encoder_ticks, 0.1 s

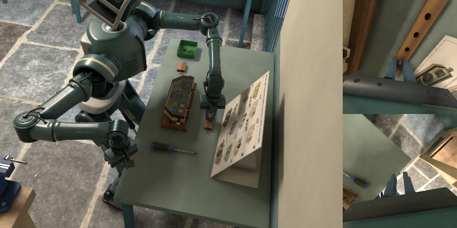R joints 79 107 -72 125 -83 94 -133, 267 -453 151, 0 0 -100, -46 -89 0, 19. L joints 95 13 -111 85 -83 70 4, 471 19 29, 0 -1 -100, 91 41 0, 18. Torso joints 381. Base. Camera 668 -1096 1256, -22 64 -74, 93 35 3
2942,3269,1229,3475,1102,3118,530,19,3126,2197,785,3018,1102,2847,2095,18,381,0,0,2048

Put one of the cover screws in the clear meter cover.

2942,3269,1229,3475,1102,3118,530,19,3126,2198,785,3018,1102,2847,2095,14,381,0,0,2048
